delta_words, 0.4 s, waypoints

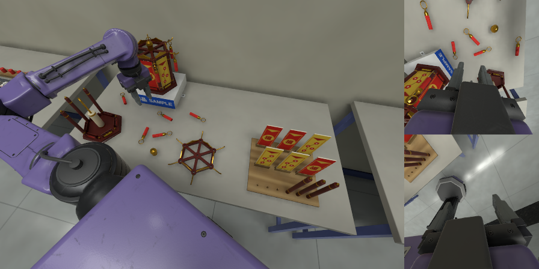R 503 355 -101, 0 100 0, 80 0 -60, 94. L -228 471 469, 0 100 1, -71 0 -71, 37. Base. Head 37 57. Camera 709, 0 84 54, 100 0 0

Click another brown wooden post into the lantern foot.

R right 0 L right 145 down 2 near 65 tipnear 1 B500500500
